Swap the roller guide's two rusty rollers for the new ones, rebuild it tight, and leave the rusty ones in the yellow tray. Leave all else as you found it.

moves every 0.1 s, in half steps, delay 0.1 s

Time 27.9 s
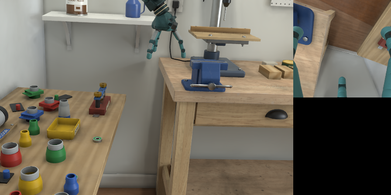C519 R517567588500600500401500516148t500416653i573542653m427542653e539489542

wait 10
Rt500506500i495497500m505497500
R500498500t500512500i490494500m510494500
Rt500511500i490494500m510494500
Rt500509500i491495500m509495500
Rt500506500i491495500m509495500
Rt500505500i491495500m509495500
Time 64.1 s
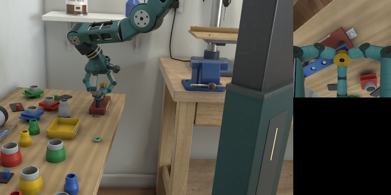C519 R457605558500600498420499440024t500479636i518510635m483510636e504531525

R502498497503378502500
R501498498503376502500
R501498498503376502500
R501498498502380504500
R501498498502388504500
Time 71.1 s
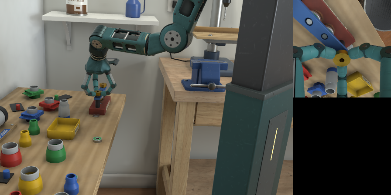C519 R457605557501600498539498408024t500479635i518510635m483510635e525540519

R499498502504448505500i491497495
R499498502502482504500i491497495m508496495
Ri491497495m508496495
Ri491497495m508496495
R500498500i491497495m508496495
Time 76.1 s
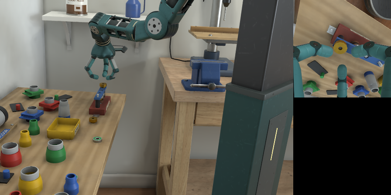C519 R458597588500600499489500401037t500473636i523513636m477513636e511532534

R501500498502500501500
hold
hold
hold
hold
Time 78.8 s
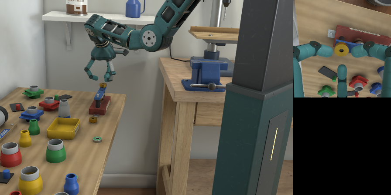C519 R458600588500600500459500409037t500473636i523513636m477513636e508543535

R499524502500592500500
R499528502500600500500
R500524500502604504500
R502516501503606510500
R502508501503608510500
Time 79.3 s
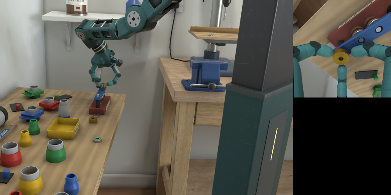C519 R458606588497600502401497484037t500473636i523513636m477513636e494527548

R502502501501608508500
R502498501497608508500
R502500501495608506500e509474539
R500498503494608505500
R502500501492608504500
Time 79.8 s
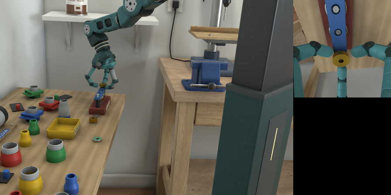C519 R458607588494600506427492567037t500473636i523513636m477513636e492518557

R500500500492608504500
R501502498492608501500
R501500498492608501500
R503500500493610500500
R501500498493610500500
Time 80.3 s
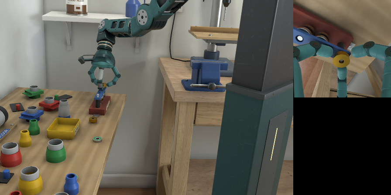C519 R458607588498600503527498596037t500473636i523513636m477513636e507533555

R501500498494608498500
R501500498496608499500
R501502498498608499500
R501502498498608499500
R501500498500608500500t500501500m501500500
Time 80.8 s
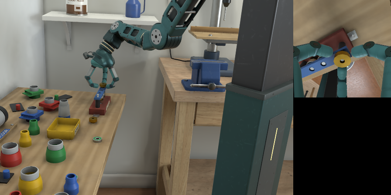C519 R458607588500600500592500538037t500473636i523513636m477513636e516543546

R500500500500608500500t500505500i496498501m504498500
R498500499500606500500
R498500499502578501500t500504500i496498500m504498500
R498500499502534501500t500503500i495497500m504498500
Rt500503500i495497500m504498500
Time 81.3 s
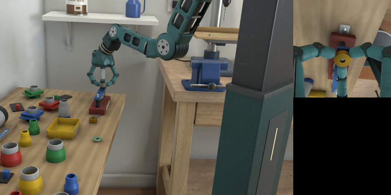C519 R458606588500600500590500456028t500478636i520511637m481511637e522550534

R500500500500500500500t500503500i500500499m499500500
Rt500500499i497498498m503498498
Rt500510492i483490487m517490487
Rt500520484i472484474m528484474
Rt500524480i468482465m531482466
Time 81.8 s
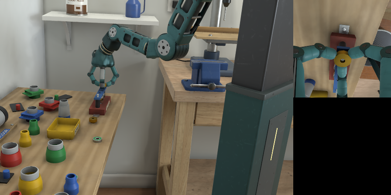C519 R458607588500600500590500456023t500481635i517510636m483510635e522550534

R498498499500486500500t500523482i469482467m530483469
R500498500500446500500i469482469
R500496500500410500500t500520485i471483473m528484474
R500496500500390500500t500517488i474485478m525486479
R500498500500382500500t500518487i474485477m525486478
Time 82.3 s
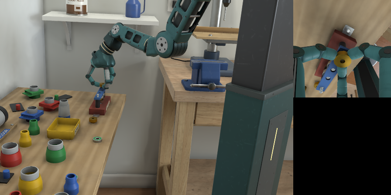C519 R458607588501600500599499511022t500481635i517510635m483510635e520547540

R500498500500380500500t500520484i471484472m528484473
R499498502502380501500t500522482i469482468m530483470
R499498502503380502500
R499498502505380504500
R499498502506380502500
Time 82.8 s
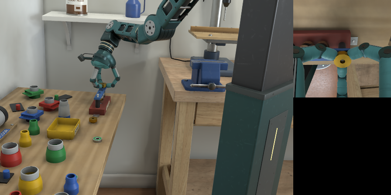C519 R458607588498600502535499594022t500482634i517510635m483510635e508534555

R497496500507378500500
R497496500508378499500
R497498500510380497500
R497496500510380497500e441436499
R497496500508378496500e463480476
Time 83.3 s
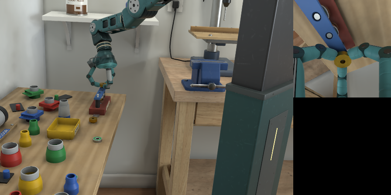C519 R458607588494600504433494574021t500482634i517510635m483510635e493517559

R496498502507376493500
R494498501507378493500
R494498501506378495500
R496498499505378494500
R496498499505378494500
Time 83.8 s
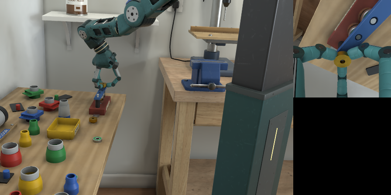C519 R459607588497600500404497472021t500482634i517510635m483510635e495530546

R496498499504378495500
R496498499504378498500
R497498498503378500500
R497498498503376500500
R497498498504378501500
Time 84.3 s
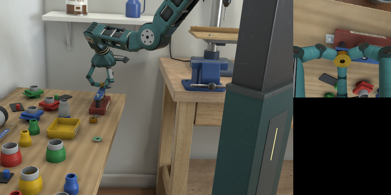C519 R458607588501600498482498402021t500482634i517510635m483510635e510545535

R497498498503382502500
R498498499502390504500t500519486i472484474m527485475
R498496499504428505500t500509495i486492491m513492492
Rt500499500i499499500m501499500
R498498499502500501500i499500500m500500499
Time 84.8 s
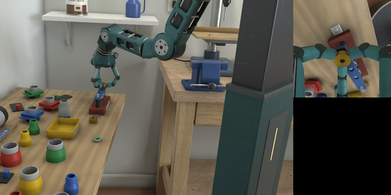C519 R458606588500600500554500416024t500480635i518510637m483510636e519550532

R498500499500512500500t500499499i500500499m500500499
R498500499500542500500t500499499i500500499m499500499
R498500499500580500500t500496499i503502499m497502499
R498500499502604501500t500495500i504502499m496503500
R498500499503616500500t500495501i504502500
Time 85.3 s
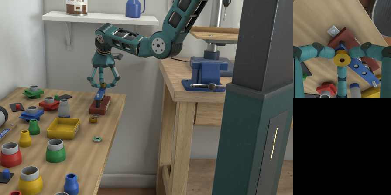C519 R458606587500600499516499401030t500476635i520512636m480511635e516548533

R499498502502620501500t500498501i502501500m498501501
R498498503500620503500t500500501
R499500502500618503500
R499500502502618504500
R499498502501618506500
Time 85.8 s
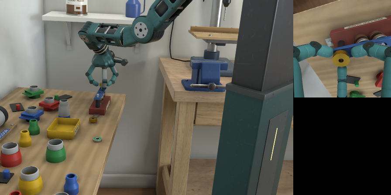C519 R458607588497600502414499449036t500474636i523513636m477513636e498534542

R502498501500620507500
R502498501498618506500
R502500501495618506500
R502498501495620506500
R503500500494620505500
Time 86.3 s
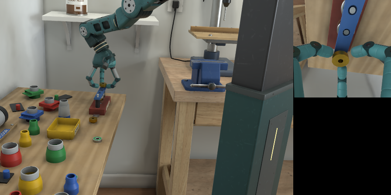C519 R458606588495600505416493554036t500474636i523513636m477513636e491517557

R502500501494618505500
R502500501492618504500
R503502500492618501500
R501500498492618501500
R501500498493618500500
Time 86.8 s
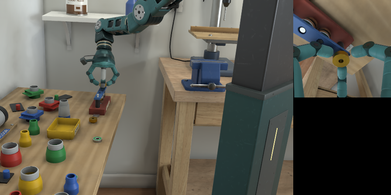C519 R458606588497600503509497600036t500474636i523513636m477513636e504529557

R501502498493620500500
R501502498496620499500
R504500498496618499500
R501500498497618500500
R501500498500618500500t500501500
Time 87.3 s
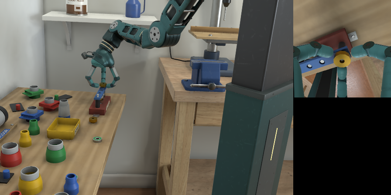C519 R458606588500600500588500547036t500474636i523513636m477513636e515542548

R500500497500616500500t500505500i496498500m504498500
R500500497500612500500
R498500499502588501500t500504500i496498500m504498500
R497500500502546501500t500503500i496498500m504498500
Rt500498500i501500500m502499500
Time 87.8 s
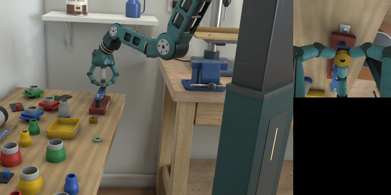C519 R458606588500600500590500456027t500479636i520511637m481511637e522550534

Rt500507495i488493492m512493492
Rt500515489i478487481m522488481
R500502500500480500500t500512492i481489486m518489485
R500500500498438499500t500509495i485491489m515491489
R500500500498402499500t500506497i488493493m511493493
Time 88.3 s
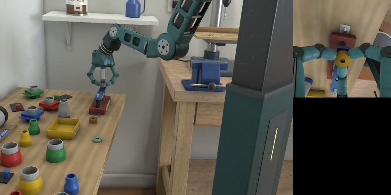C519 R458606588500600500597500474023t500481634i518510635m483510635e521549536

R500500500500386500500t500505498i490494494m510494494
R499500502502382501500t500505497
R499500502502380501500i489494493m511494493
R499500502502380501500
R499500502503380502500m510494493
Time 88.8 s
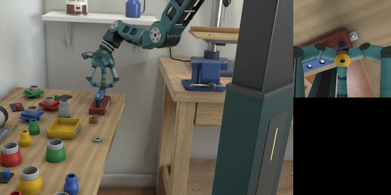C519 R458606588499600501569499573023t500480634i518510635m483510635e513540550

R499500502506378502500t500505497i490495494m510495494
R498500503507378500500
R496500502508380499500t500504498m509495495
R497500500508380499500i491495495
R497500500508380496500
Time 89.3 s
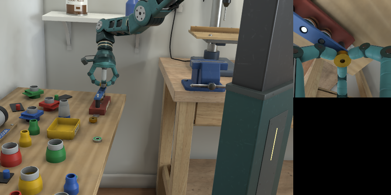C519 R458606588495600504476495597024t500480634i518510635m482510635e501526558

R497500500509384494500
R497500500509386494500
R497500500507384493500
R497500500506380492500
R497500500506380492500
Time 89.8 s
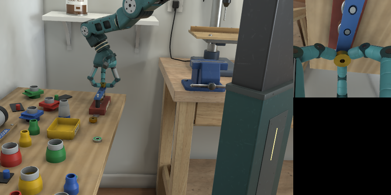C519 R458606588495600502401495516024t500480634i518510635m482510636e492523552

R496500499505378494500
R496500499504378495500
R497500500502378494500
R497500500504378495500
R497502500504376498500
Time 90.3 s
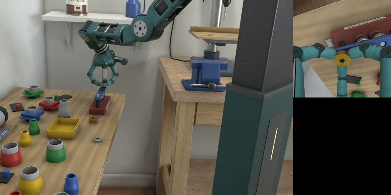C519 R458606588499600499441499419024t500480635i518510635m483510636e503540539

R498500499503376500500
R498500499502378501500
R498500499503384502500
R498500499503390502500t500504498i493496495m507496495
R497500500503428502500t500502499i497498498m503498498
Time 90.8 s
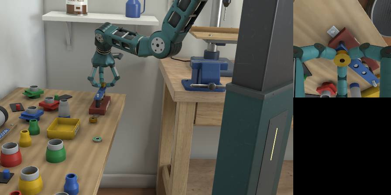C519 R458606588501600499534498406024t500480635i518510635m483510635e516548533

R497500500502474504500t500499500i499500500m500500501
R500500500500502503500i501500500m499500500
R500500500502510501500t500498500m499501500
R498502499500542500500t500497500i501501500m498501500
R500502500500580500500t500496500i502501500m497502500
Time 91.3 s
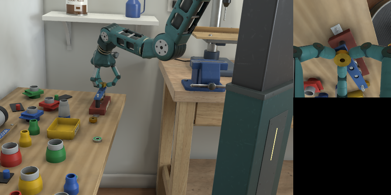C519 R458606587500600499542499409028t500477635i520511636m481511636e518549532

R497500500501606498500i502501500
R497498500501616498500t500499500i502501500
R496498502502618501500t500500501m498501500
R499500502503618502500t500500501i501501500
R500498503502618504500
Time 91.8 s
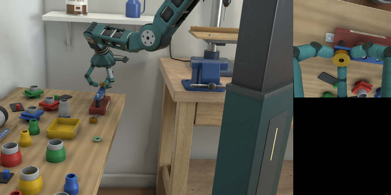C519 R458606588499600500443500418034t500474636i522513636m478513636e504541538

R499498502501620506500
R499498502501620506500
R500498500498618506500
R502500501498618506500
R503500502497620508500
